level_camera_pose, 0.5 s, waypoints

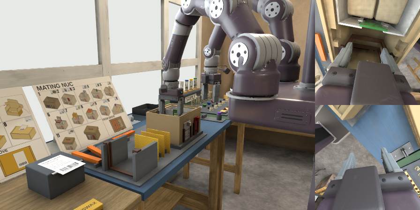R 257 224 1168, 0 100 0, -47 0 88, 70. L 55 271 1016, 0 100 -1, 85 0 -53, 78. Base. Camera 379, 0 21 98, 100 1 0
R564556542500600500453500588070 L514568504500600499585500447078 B500500500

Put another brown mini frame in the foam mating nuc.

L514568504500600499585500447068 B500500499
